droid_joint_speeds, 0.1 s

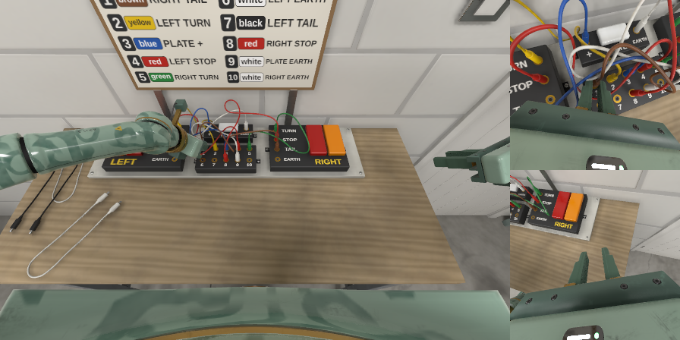R joints 57 101 -76 126 86 -36 16, 387 -404 211, 56 25 -79, 42 -91 1, 26. L joints 65 42 -91 93 57 -49 52, 539 161 64, 50 -28 -82, -49 -87 -1, 11. Torso joints 431. Base. Head 0 57. Camera 107 0 604, 54 0 -84, 0 -100 0

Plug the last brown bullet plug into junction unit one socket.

[0.01, -0.03, 0.02, -0.02, 0.02, -0.03, 0.01, 0.77, -0.06, -0.08, -0.05, -0.18, -0.07, 0.15, -0.06, 1.00, -0.003, 0.000, 0.000, 0.00, 0.00, 0.00]
